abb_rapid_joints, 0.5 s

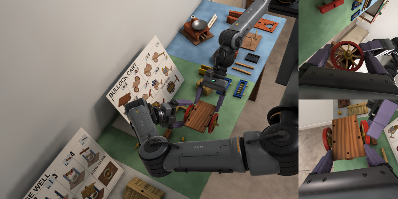R joints 80 52 -110 123 -24 2 -120, 356 -30 189, -1 76 -65, 100 1 1, 84. L joints 72 26 -99 71 -61 56 -62, 422 30 167, -57 -71 -41, 1 -50 87, 94. Torso joints 573. Base. Camera 76 681 1234, 39 -48 -79, -85 -51 -12
T_ROB_R: MoveAbsJ [79.6,52.1,-110.5,123.4,-23.7,2.1,-120.5], vmax, fine, tool0;
T_ROB_R: g_MoveTo 83.5;
T_ROB_L: MoveAbsJ [72.3,26.2,-98.8,70.5,-60.6,56.1,-62.4], vmax, fine, tool0;
T_ROB_L: g_MoveTo 94.0;
Set_torso [572.7];
Set_base [0.0,0.0,0.0];

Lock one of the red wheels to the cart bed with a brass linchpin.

T_ROB_R: MoveAbsJ [80.7,50.1,-110.6,120.1,-26.0,8.3,-123.5], vmax, fine, tool0;
T_ROB_R: g_MoveTo 73.5;
T_ROB_L: MoveAbsJ [84.1,23.0,-114.5,63.4,-61.7,65.1,-77.9], vmax, fine, tool0;
T_ROB_L: g_MoveTo 49.1;
Set_base [-0.2,-0.1,0.0];
